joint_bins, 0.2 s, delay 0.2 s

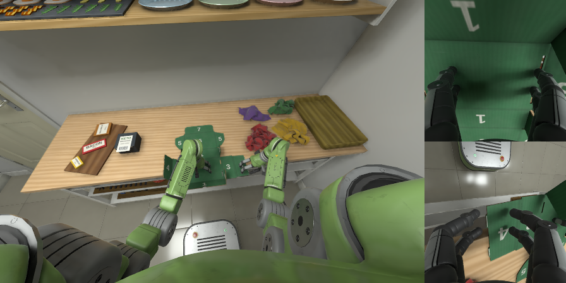R joints 27 -14 40 69 155 134 18, 409 -255 871, 0 44 -90, -1 90 44, 50, tips 19 -33 147, 18 33 146, -18 33 146, -18 -33 147. L joints -25 -6 30 76 136 125 71, 438 32 874, 1 0 -100, 0 100 0, 126, tips 18 74 146, 18 -74 147, -18 -74 146, -18 74 147. Torso joints 822. Base. Camera 99 -11 1658, 56 -7 -82, -13 -99 0

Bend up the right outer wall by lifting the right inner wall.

123 116 138 146 128 135 137 102 128 128 128 128 128 128 128 128 128 128 128 128 128 128 128 128 128 128 128 238 128 128 128 128 128 128 128 128 128 128 128 128 128 128 128 128
